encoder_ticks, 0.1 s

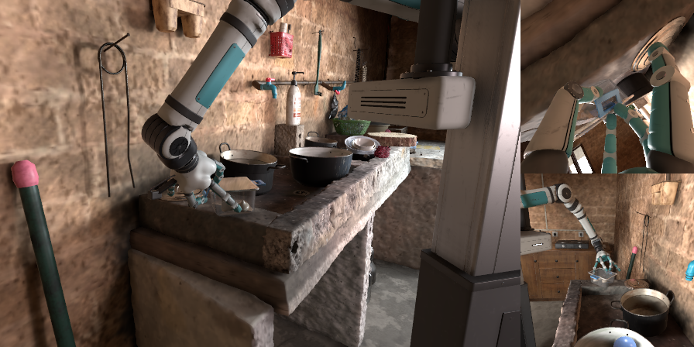R joints -87 68 76 -50 70 153, 272 535 119, 70 -32 -63, 50 -41 76, 35, tips 0 -25 147, 91 -30 144, 11 16 143, -12 30 147, -94 -31 142. Torso joints 875. Camera -536 582 350, 95 -22 -23, -22 -97 0
1063,2823,2908,1476,2842,3794,35,0,-25,147,91,-30,144,11,16,143,-12,30,147,-94,-31,142,875

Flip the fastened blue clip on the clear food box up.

1066,2817,2918,1476,2826,3795,0,0,-5,136,90,-29,145,6,7,138,-5,7,138,-90,-29,145,874
